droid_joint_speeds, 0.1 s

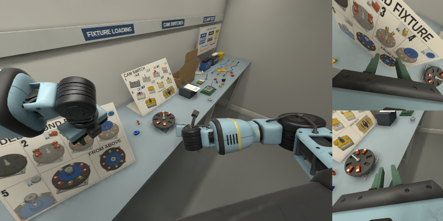R joints 83 41 -98 115 14 -86 -78, 533 -215 94, 78 -23 -58, -28 -96 0, 20. L joints 116 35 -98 118 80 -99 -52, 439 183 234, 30 29 -91, 73 -68 2, 44. Torso joints 499. Base. Head -12 40. Camera 122 -18 573, 75 -16 -64, -21 -98 0

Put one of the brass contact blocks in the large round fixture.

[0.00, 0.00, 0.00, -0.01, 0.00, 0.00, 0.00, 0.82, -0.01, 0.14, 0.12, -0.18, 0.30, -0.09, 0.36, 0.60, 0.000, 0.000, 0.000, 0.00, 0.00, 0.00]
